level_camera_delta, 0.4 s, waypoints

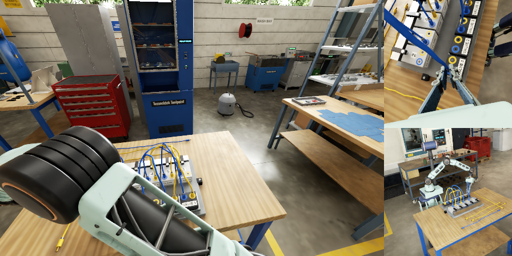R -355 556 305, 36 87 34, 65 3 -76, 9. Base. Head -12 33. Camera 670, 0 55 83, 100 0 0

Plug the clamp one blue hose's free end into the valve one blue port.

R500506500500500500492 B500500500
